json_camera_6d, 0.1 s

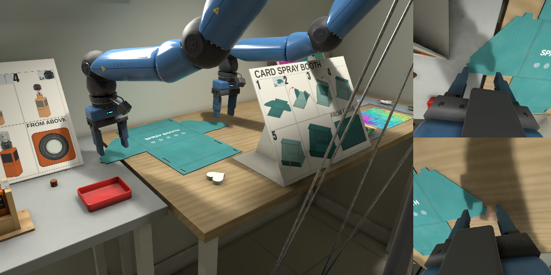R 63 -90 1155, -7 93 35, 78 -17 61, 60. L -261 24 871, 4 90 43, 78 -29 56, 60. Base. Camera 410, 2 -92 -39
{"right": {"position": [0.063, -0.090, 1.155], "rotation": [-0.628, -0.315, 0.712, 0.775, -0.169, 0.609], "gripper": 0.060}, "left": {"position": [-0.261, 0.024, 0.871], "rotation": [-0.628, -0.313, 0.712, 0.777, -0.295, 0.556], "gripper": 0.060}, "base": [0.000, 0.000, 0.000]}

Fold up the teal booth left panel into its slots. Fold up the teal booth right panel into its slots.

{"right": {"position": [0.056, -0.078, 1.147], "rotation": [-0.614, -0.319, 0.722, 0.786, -0.163, 0.596], "gripper": 0.060}, "left": {"position": [-0.274, 0.033, 0.870], "rotation": [-0.615, -0.316, 0.723, 0.788, -0.289, 0.544], "gripper": 0.060}, "base": [0.000, 0.000, 0.000]}
